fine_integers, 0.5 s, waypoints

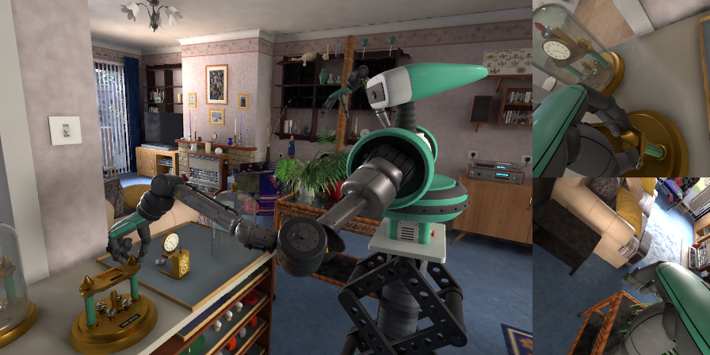R 379 -426 1323, -1 -1 -100, 100 -1 -1, 96, tips 15 -12 123, 21 106 124, 4 106 125, -13 107 122, -28 104 102. L 553 548 962, 0 0 -100, -86 -51 0, 21, tips 17 -28 124, 23 -64 125, 7 -65 124, -9 -40 60, -21 -39 54. Base. Camera -65 957 1332, 49 -84 -22, -86 -51 4
37943,-42614,132254,22322,22053,-184,9600,1497,-1205,12306,2111,10565,12424,396,10633,12532,-1253,10669,12163,-2814,10436,10223,55272,54773,96179,27273,-15552,41,2095,1676,-2831,12362,2323,-6382,12460,655,-6470,12405,-946,-4012,6015,-2127,-3942,5450,0,0,0

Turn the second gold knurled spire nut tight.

37984,-42628,132235,22324,22055,-181,9600,1492,-1200,12307,2113,10562,12425,393,10631,12533,-1256,10666,12164,-2815,10434,10224,55342,54644,96122,31374,489,32,2105,1547,-2577,12471,2324,-6273,12560,655,-6170,12505,-1046,-4012,6615,-2127,-3942,5950,6,-8,0
